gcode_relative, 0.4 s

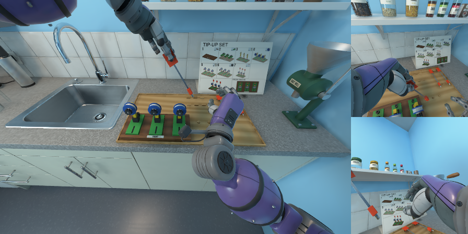R 494 -121 200, 95 4 -32, 27 -65 71, 22, tips 15 28 124, 23 65 125, 6 65 125, -10 40 66. L 558 33 306, -11 -54 -83, -99 -2 14, 0, tips 15 -41 123, 24 -51 125, 6 -51 125, -10 -42 56. Base. Head 2 44. Camera 162 3 424, 72 3 -69, 4 -100 0

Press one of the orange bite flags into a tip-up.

T1 G91 G1 X15.9 Y-29.5 Z-21.8 A-8.4 B15.6 C11.6 S21.7
T2 G91 G1 X11.2 Y45.4 Z-36.0 A16.6 B-5.5 C-1.7 S0.3
